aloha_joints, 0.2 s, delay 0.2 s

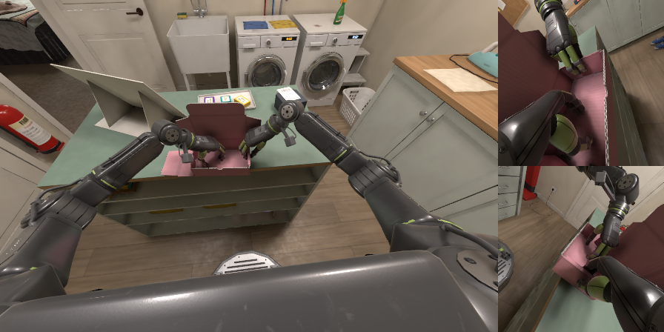R joints 50 27 -48 83 81 -76 -50, 497 -75 889, 2 4 -100, 4 100 4, 3, tips 18 60 120, 23 78 125, 6 77 125, -10 43 55, -22 42 51. L joints 51 35 -58 90 72 -61 -23, 505 91 867, 0 0 -100, -42 91 0, 47, tips 15 -17 124, 23 -81 125, 6 -77 125, -10 -41 62, -21 -40 57. Torso joints 444. Base. Head -6 55. Camera 88 -9 1403, 57 -6 -82, -11 -99 0
[0.891, 0.607, -1.019, 1.572, 1.264, -1.073, -0.406, 0.49, 0.015, -0.017, 0.124, 0.023, -0.081, 0.125, 0.006, -0.077, 0.125, -0.010, -0.041, 0.062, -0.021, -0.040, 0.057, 0.878, 0.476, -0.846, 1.443, 1.417, -1.331, -0.878, 0.03, 0.018, 0.060, 0.120, 0.023, 0.078, 0.125, 0.006, 0.077, 0.125, -0.010, 0.043, 0.055, -0.022, 0.042, 0.051, 0.444, 0.000, 0.000, 0.000, -0.110, 0.959]

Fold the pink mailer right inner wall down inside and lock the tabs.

[0.878, 0.606, -1.035, 1.559, 1.249, -1.072, -0.411, 0.50, 0.015, -0.016, 0.124, 0.023, -0.078, 0.125, 0.006, -0.078, 0.125, -0.010, -0.041, 0.064, -0.021, -0.039, 0.058, 0.936, 0.450, -0.896, 1.445, 1.359, -1.399, -0.792, 0.00, 0.020, 0.083, 0.105, 0.022, 0.063, 0.123, 0.005, 0.060, 0.120, -0.010, 0.043, 0.056, -0.021, 0.042, 0.051, 0.444, 0.000, 0.000, 0.000, -0.109, 0.959]
